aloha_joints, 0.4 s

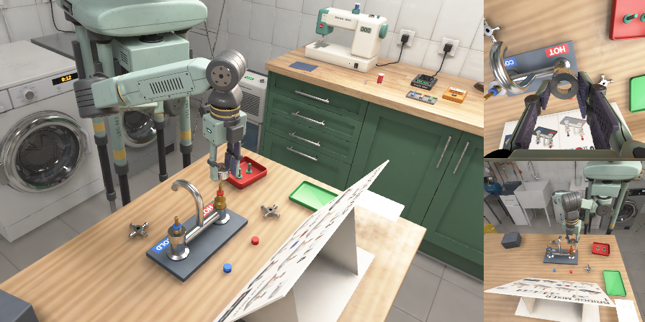R joints 60 111 -69 91 -68 109 -145, 705 -86 164, 0 0 -100, -6 100 0, 39. Torso joints 600. Base. Camera 1291 -498 681, -65 52 -56, 59 80 6
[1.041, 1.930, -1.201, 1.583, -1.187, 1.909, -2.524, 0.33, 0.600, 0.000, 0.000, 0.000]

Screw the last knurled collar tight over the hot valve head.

[1.019, 1.912, -1.196, 1.549, -1.227, 1.926, -2.753, 0.28, 0.601, 0.000, 0.000, 0.000]
